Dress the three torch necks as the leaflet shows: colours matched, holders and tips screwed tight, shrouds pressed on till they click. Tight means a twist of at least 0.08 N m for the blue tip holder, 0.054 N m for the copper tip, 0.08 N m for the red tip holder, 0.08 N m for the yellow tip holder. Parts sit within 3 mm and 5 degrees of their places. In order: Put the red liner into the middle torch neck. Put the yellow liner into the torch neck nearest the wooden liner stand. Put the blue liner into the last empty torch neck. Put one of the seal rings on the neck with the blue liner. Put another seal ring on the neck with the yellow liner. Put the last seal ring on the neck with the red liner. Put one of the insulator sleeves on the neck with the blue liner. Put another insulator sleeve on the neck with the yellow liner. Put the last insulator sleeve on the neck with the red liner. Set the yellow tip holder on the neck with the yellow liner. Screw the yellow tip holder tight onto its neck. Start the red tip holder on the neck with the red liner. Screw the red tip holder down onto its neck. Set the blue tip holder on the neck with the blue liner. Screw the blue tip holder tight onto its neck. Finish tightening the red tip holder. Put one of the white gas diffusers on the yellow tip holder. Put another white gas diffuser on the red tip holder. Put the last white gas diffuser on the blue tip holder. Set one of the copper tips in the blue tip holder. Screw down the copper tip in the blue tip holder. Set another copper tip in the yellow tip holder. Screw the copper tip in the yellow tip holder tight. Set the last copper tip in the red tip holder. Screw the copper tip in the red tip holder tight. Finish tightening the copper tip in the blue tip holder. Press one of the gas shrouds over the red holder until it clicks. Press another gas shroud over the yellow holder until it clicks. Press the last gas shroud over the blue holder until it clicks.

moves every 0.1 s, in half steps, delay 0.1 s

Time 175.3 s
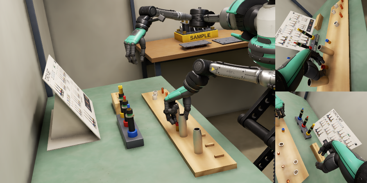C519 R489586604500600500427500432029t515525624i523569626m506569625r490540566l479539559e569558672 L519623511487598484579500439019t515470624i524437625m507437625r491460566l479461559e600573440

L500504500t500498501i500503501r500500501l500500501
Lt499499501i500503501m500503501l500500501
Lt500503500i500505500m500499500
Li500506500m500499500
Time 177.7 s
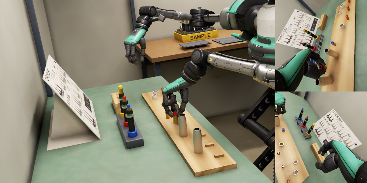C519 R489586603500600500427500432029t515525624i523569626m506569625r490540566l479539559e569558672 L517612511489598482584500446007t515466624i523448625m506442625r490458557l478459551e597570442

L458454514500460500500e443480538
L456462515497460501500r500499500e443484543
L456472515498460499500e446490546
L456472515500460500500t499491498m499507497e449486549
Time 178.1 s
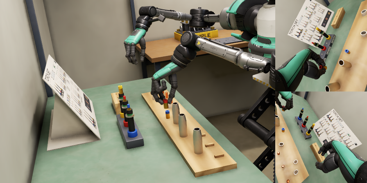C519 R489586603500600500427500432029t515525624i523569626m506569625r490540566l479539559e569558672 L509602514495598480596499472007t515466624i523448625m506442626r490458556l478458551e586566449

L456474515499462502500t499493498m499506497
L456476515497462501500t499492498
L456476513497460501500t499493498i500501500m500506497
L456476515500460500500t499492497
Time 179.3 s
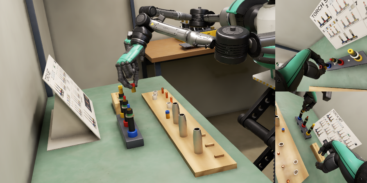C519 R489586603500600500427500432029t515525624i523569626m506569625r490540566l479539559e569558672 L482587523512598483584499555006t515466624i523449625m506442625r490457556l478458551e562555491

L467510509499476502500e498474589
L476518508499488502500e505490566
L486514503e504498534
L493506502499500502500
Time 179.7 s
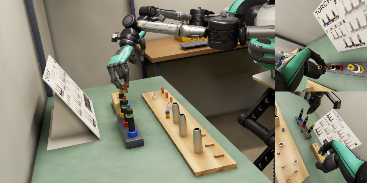C519 R489586604500600500427500432029t515525624i523569626m506569625r490540566l479539559e569558672 L475589526516598486572498570006t515466624i524449625m506442625r490457556l478458551e561550510

Lt499491497i500501500
Lt499493498i499500500m500506497
L500500500
Li500501500
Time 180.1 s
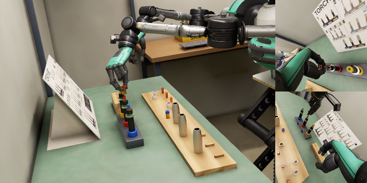C519 R489586603500600500427500432029t515525624i523569626m506569625r490540566l479539559e569558672 L474590526515598486572499570006t515466624i524449625m506442625r490457556l478458551e561550512

hold
hold
L500502500503500508500
L499506502506500513500
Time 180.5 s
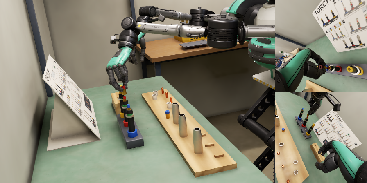C519 R489586604500600500427500432029t515525624i523569626m506569625r490540566l479539559e569558672 L474590526515598486572499570006t515466624i524449625m507442625r490457556l478458551e561550512

L502506501505500510500
L502504501
L500506500
L499510502
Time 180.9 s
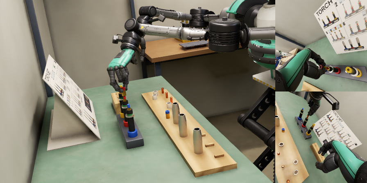C519 R489586603500600500427500432029t515525624i523569626m506569625r490540566l479539559e569558672 L474591526508599488572502570006t515466624i524449625m507442625r490457556l478458551e561551505

L500512500
L501514498
L503512499
L502508501
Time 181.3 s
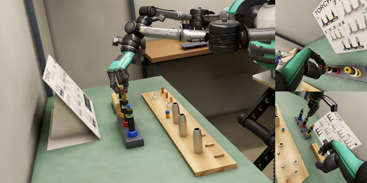C519 R489586604500600500427500432029t515525624i523569626m506569625r490540566l479539559e569558672 L474594526509599488572502570006t515466624i524449625m507442625r490457556l478458551e561552505

L503502499
L503502499
L503500499
L501500503
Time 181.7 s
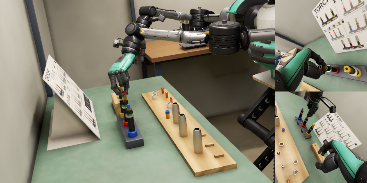C519 R489586604500600500427500432029t515525624i523569626m506569625r490540566l479539559e569558672 L474595526508599488572502570006t515466624i524448625m507442625r490457556l478458551e561553504

hold
L499498504
L497500503
L496500500
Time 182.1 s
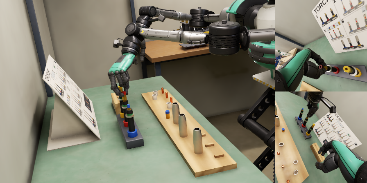C519 R489586603500600500427500432029t515525624i523569626m506569625r490540566l479539559e569558672 L474595526509599488572502570006t515466624i524449625m507442625r490457556l478458551e561553505

L497500497t501492498i499502499
L500500496t501491497i499503498
L501500498t501489497i499502499m499508497
R500500500 L502502501
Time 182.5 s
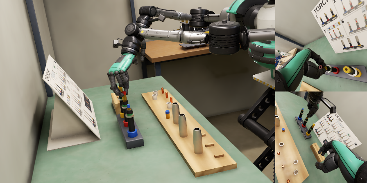C519 R489586604500600500427500432029t515525624i523569626m506569625r490540566l479539559e569558672 L474595526509599488572502570006t515467624i523450624m507442625r490457556l478458551e561553505

Lt500490497i499500500m499507497
Lt500493498m500506497
Lt500492498i500501500m500507497
Lt500490497i500502499
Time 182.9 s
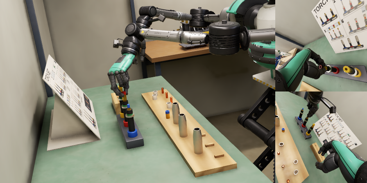C519 R489586604500600500427500432029t515525624i523569626m506569625r490540566l479539559e569558672 L474595526508599488572502570006t515466624i523449625m506442625r490457556l478458551e561553505

Lt500489497i500503499m499508497
Lm499508496
L500502500503506499500t500488496m499509496
L501502498506540496500t500487496i499503499
L503502497510576495500m500510496
L505502493515598495500e519512377
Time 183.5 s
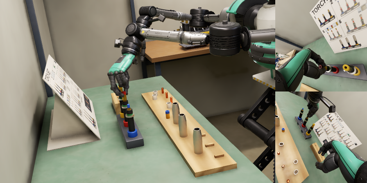C519 R489586604500600500427500432029t515525624i523569626m506569625r490540566l479539559e569558672 L474595526509599489579500561004t515465624i523450624m505442625r490457556l478458551e561554500

L505502493515604495500t499487496e524516396
L505502493512606496500e523522421
L503502493512604496500e520528448
L501502492511604498500t496488495e512524473
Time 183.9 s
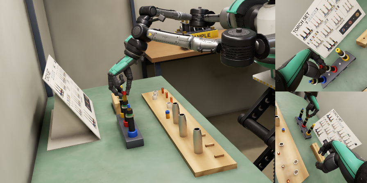C519 R489586604500600500427500432029t515525624i523569626m506569625r490540566l479539559e569558672 L474595526505600493600494493004t517465624i523450625m506443625r490457556l478458551e565557479

L502502490513604501500
L500502489510598502500
L498502489507590503500
L497502490506572502500t497493498i499503499m500505498
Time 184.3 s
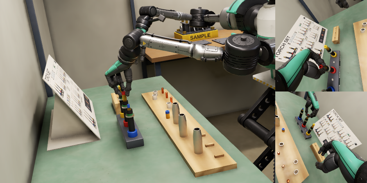C519 R489586604499600500427500432029t515525624i523569626m506569625r490540566l479539559e569558672 L475595526502600497569497428005t517465624i524449625m506443625r490457556l478458551e565561478

L497502492504544501500t500499500i500501500m500501500
Lt500501500i500500499m500499500
L498502495500500500500t499501500i500499500m500498500
L498502495500478500500t499502500i499498500m500498500
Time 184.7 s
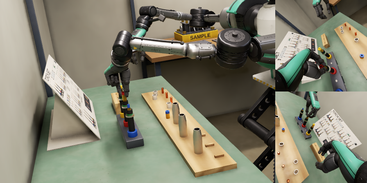C519 R489586604499600500427500432029t515525624i523569626m506569625r490540566l479539559e569558672 L475595526501600500540500408007t519466624i524448626m506442626r490457556l478458551e562559488

L498502495500448500500t499503500i500498500m500497500
L500500496500426500500t499505500i500497499m500496500
L501502498499412502500t499503500i499498499m500497500e525502433
L500500500499404502500t500499500i499498499
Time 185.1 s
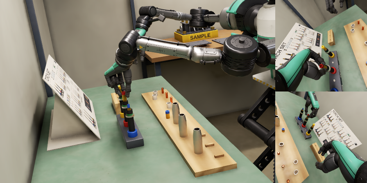C519 R489586604500600500427500432029t515525624i523569626m506569625r490540566l479539559e569558672 L475595525501600500566499425014t517469624i524444625m506438625r490457556l478458551e566563478

L500500500500398500500
L500500500500394500500i499501499
L500498500499394502500
L499498502499394502500i499502500
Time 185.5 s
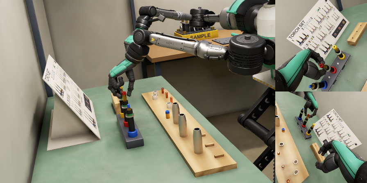C519 R489586604500600500427500432029t515525624i523569626m506569625r490540566l479539559e569558672 L475596525501600500599499488015t517469624i524441625m506437626r490457556l478458551e567559473

L500498500500392500500i500503500e472478579
L499498502500392500500t498500500i500498500m500501499r500502505l500502504
L500498500498404499500t498496500i500497500m500505499r500503510l500502508
L501500503498420499500m500505500e485480608
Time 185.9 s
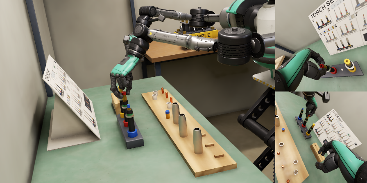C519 R489586604500600500427500432029t515525624i523569626m506569625r490540566l479539559e569558672 L475595525500600501579499561014t517468624i523442625m506437625r490458557l478459552e562556488

L501500503498428499500t499501500
L500496500499448502500i500499500m500504500
L502498501500476500500m500505500
Lt500496499i501500500m500501499
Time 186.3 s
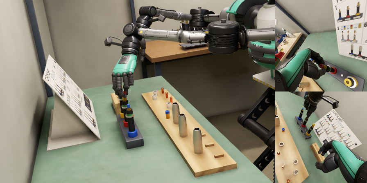C519 R489586604500600500427500432029t515525624i523569626m506569625r490540566l479539559e569558672 L475595525500600501539500592014t515468624i523439625m506442626r490460566l478461559e561553509

Lt501490498i500503499m500503498r500500498l501500499
Lt501486496i499506498m500505496r500500497l501500497
Lt501491498i499503499m500504498
L500500500500506500500t500497499i500500501m500503498r500500497
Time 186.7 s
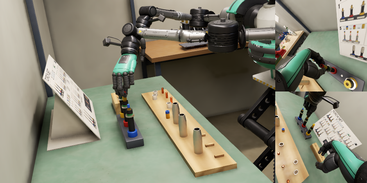C519 R489586603500600500427500432029t515525624i523569626m506569625r490540566l479539559e569558672 L475595526500600501537499593009t515465624i523441624m506443625r490460565l479460558e561553511

L498500499500530500500t500496499i500501500r500500497l500500498
L501500498500554500500t500494498i500502499m500505498l500500498e499500406
L501500498500568500500t501492498i500503499r500500497l501499498
L501502498500584500500t501490497m500505498l501499498
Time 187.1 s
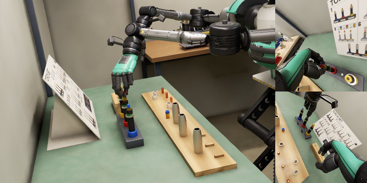C519 R489586604500600500427500432029t515525624i523569626m506569625r490540566l479539559e569558672 L475595526500600500555500584009t515465624i523441624m506443624r490460561l479460555e561553500

L501502498502598501500t500489497i499504499m500505498r500499497l500499498e523508389
L503500499503606499500t499488496l500500498
L500500500501608498500i499504499m500506498r500499498l500500498
L500502500502608501500i499505498l500499498
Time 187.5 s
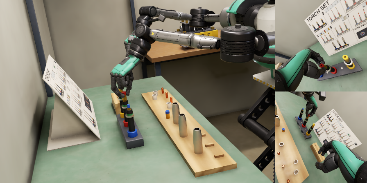C519 R489586604500600500427500432029t515525624i523569626m506569625r490540566l479539559e569558672 L475595525500600500595500532008t516464624i523441625m506443625r490460558l479459553e565554479

L500500500502608501500
L500500500502604501500i499506498r499499499
L499500502502602501500
L499500502502596501500
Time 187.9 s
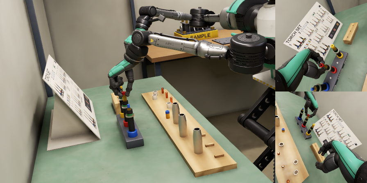C519 R489586603500600500427500432029t515525624i523569626m506569625r490540566l479539559e569558672 L475595525500600500590500457007t516464623i523440625m506443625r490459557l478458551e568560472

L499500502500588500500r500498499
L499500502500572500500t499494498i499504499m500503499r500499500
L502500501500546500500t500499500i500501500m500501500r500501500
Lt500501500i500499500m500499500
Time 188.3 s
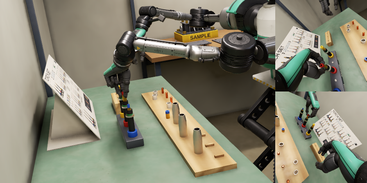C519 R489586603500600500427500432029t515525624i523569626m506569625r490540566l479539559e569558672 L474595525500600501548500412007t516464624i523441625m506444625r490457556l478458551e563560484

L502500501499500502500t500501500i500498500m500498500r500501500
L503500499497482501500t500501500i500497500m500497500
L501500498498450499500i500498500e520510435
L502500501500426500500i500501500m500498500
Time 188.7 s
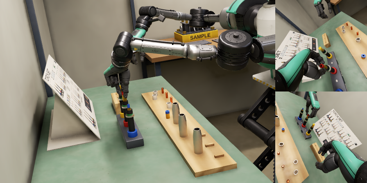C519 R489586604500600500427500432029t515525624i523569626m506569625r490540566l479539559e569558672 L475596525500600500545501411012t515467624i523439625m506442625r490459556l478458551e563560485

L504500501500412500500t500500499i500501500
L504498501500406500500r500500501l500500501
L502498501499402502500
L501500503499398502500e495472509
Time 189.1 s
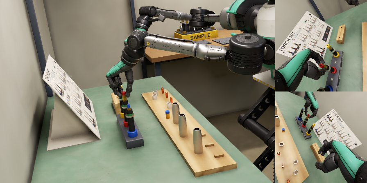C519 R489586603500600500427500432029t515525624i523569626m506569625r490540566l479539559e569558672 L475596525500600500588499452013t515467623i523439625m506440625r490459556l478458551e568559472

L499498502502394501500
L499498502500392500500
L499498502498392499500e470480585
L499498502497392501500t500503501i500499500r500501502l501501502
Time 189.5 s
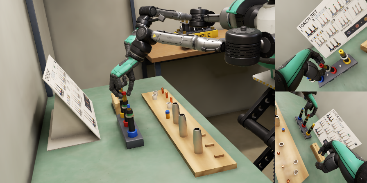C519 R489586604500600500427500432029t515525624i523569626m506569625r490540566l479539559e569558672 L475596525500600501597500524013t515467623i523439625m506440625r490459557l478458552e565555477

L499496502497402501500t500499501i500503500m500504500r500501509l501503508
L499498502498418499500
L500498500498430499500t500497500m500505500
L502498501500444500500t500501500i500503500m500499500
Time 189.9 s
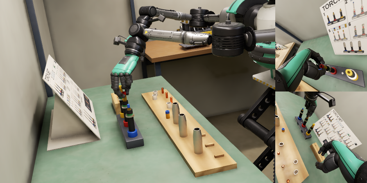C519 R489586604500600500427500432029t515525624i523569626m506569625r490540566l479539559e569558672 L474595525499600500559501581012t515468624i523441625m506442625r490460564l479461558e561553498

L504498501500468500500i500503501
Li500503500
Lt500498500i500500499m500502499
Lt501493498i499502498m500505498r500500499l500499499
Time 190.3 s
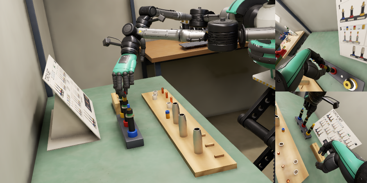C519 R489586604500600500427500432029t515525624i523569626m506569625r490540566l479539559e569558672 L475595525499600500537501593012t515469624i524443626m506441626r490460566l479461560e561552511

Lt501488497i499504498m500507497r500500497l501500497
Lt501490497m500505498
Lt500492498r500500497l501500497
L502500501r500500497l501500497
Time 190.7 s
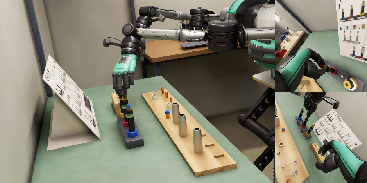C519 R489586604500600500427500432029t515525624i523569626m506569625r490540566l479539559e569558672 L475595525499600499537501593008t516466624i524443625m507443625r490460564l479461557e561552511

hold
Lr500500497l500500498
L502498501
L502498501501502498500r500499497l500499498
L502500501501522498500
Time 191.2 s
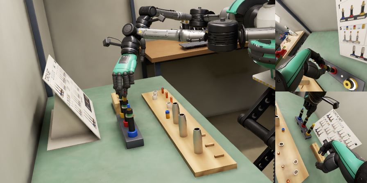C519 R489586604500600500427500432029t515525624i523569626m506569625r490540566l479539559e569558672 L475595526500600500537501593008t516465624i524443625m507442625r490460560l479461554e561552511

L502500501500546500500t500491497i499505498m499506497r500499498l500499498e497496411
L504500500500562500500t500492498m499506498r500499498
L504500500501576498500t500494498i499504499m500505498l500499499
L503500499501592498500t499493498i499505499r499499499
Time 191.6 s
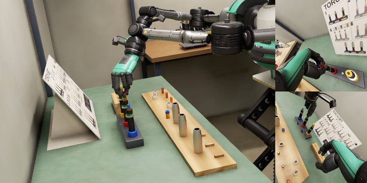C519 R489586603500600500427500432029t515525624i523569626m506569625r490540566l479539559e569558672 L475595526500600499566501575008t516465624i524442625m506443625r490459557l479460552e561552497

L503500499501604498500t499492497i499507498m500505497r499499499l500499499e526508398
L503500499503608499500t499490497m499506498
L502500501503608499500i498507497m499507497r500499499
L503502499503606499500
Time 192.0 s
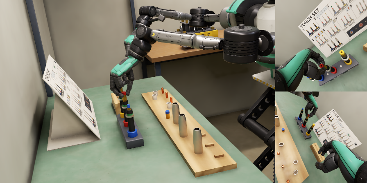C519 R489586604500600500427500432029t515525624i523569626m506569625r490540566l479539559e569558672 L475595525500600499599500511007t516464623i524443625m506442625r490458556l478459551e566554477

L501500498503604499500
L501500498503604499500
L501500498502600501500
L501500498502592501500
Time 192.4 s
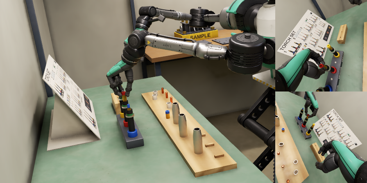C519 R489586604500600500427500432029t515525624i523569626m506569625r490540566l479539559e569558672 L475595525500600499580499440007t516464624i523443625m505442625r490457556l478458550e568559472

L499500497501582498500t499493498i499505499m500506498
L500500500501556498500t500498499i500502499m500502499
L502500501500526500500t500501500i500499500m500499500
L501500498500504500500i500498500m500498500
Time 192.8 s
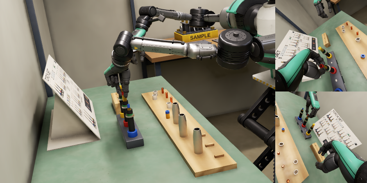C519 R489586604500600500427500432029t515525624i523569626m506569625r490540566l479539559e569558672 L475595525500600500542500409008t515466624i524443625m505443625r490457556l478458550e563558486

L501498498500490500500t500501500i500497500m500497500
L501500498500458500500t500502500i500497500m500497500e516508440
L502500501499428502500
L504502500500410500500
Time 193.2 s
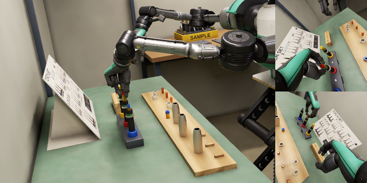C519 R489586604500600500427500432029t515525624i523569626m506569625r490540566l479539559e569558672 L475596525500600499558499418014t516468624i524439625m505439625r490457556l478458550e564559482

L504498501502404501500t500499500m500499500r500500501
L501498503502400501500t499500500m500498500r500502502l500500502
L500498504499396502500t500501500
L499498504500392500500t500501500r500501502
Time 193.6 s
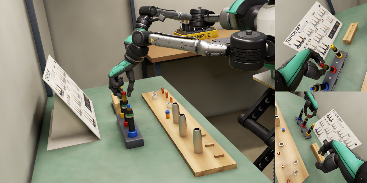C519 R489586604500600500427500432029t515525624i523569626m506569625r490540566l479539559e569558672 L475596525501600500597499475015t515468624i524438625m505437625r490459557l478459551e568557471

L499498502500392500500l500501501e479474556
L500498500500392500500r500500502l500500501
L499498502497392501500i500499500r500501503l500500502
L499500502498400499500t500497500i500503500m501505500r500501507l501502507
